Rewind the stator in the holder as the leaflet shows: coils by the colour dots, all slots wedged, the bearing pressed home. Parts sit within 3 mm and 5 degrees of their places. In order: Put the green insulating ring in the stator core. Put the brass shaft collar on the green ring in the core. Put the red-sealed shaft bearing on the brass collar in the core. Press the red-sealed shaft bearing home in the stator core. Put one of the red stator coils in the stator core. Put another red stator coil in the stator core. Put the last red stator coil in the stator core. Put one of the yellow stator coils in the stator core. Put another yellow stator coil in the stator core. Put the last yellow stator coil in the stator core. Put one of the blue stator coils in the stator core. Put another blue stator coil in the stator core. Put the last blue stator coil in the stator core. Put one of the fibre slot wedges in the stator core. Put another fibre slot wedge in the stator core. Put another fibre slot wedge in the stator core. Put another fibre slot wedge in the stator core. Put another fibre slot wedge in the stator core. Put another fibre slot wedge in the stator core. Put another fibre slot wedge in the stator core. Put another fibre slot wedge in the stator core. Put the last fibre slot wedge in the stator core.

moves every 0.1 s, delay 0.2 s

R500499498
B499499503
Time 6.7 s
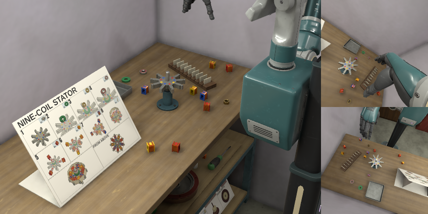C534 R526664654500600500421500562096t515488623i521606624m504606625r487607622l472604602e629622638

B498498510
B495495520
B493492531
B490489541
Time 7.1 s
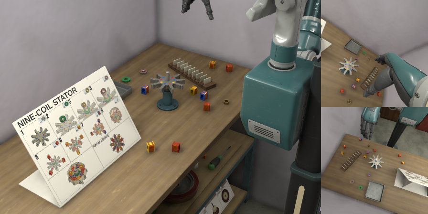C534 R525664653500600500420500560096t515488623i521606624m504606625r487607622l472604602e628621638

B488487550
B486484558
B485482565
B484481571
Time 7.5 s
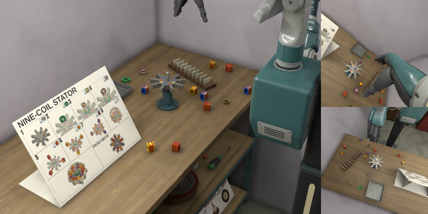C534 R518664645500600500413500550096t515488623i521606624m504606625r487607622l472604602e623622643

B483480577
B482478581
B481477583
B481477583
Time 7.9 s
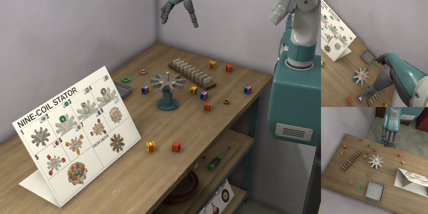C534 R507664631500600500405500531096t515488623i521606624m504606625r487607622l472604602e611622650

B481478583
B482478582
B482479580
R501500499 B483480576
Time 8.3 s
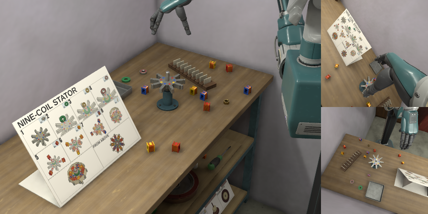C534 R500664612500600500400500507096t515488623i521606624m504606625r487607622l472604602e595621655

B484481570
B486483563
B487485556
B489488548
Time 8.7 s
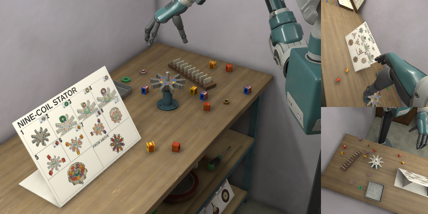C534 R497664593500600500401500485096t515488623i521606624m504606625r487607622l472604602e580622657

B491490539
B493493529
B495495518
B498498508
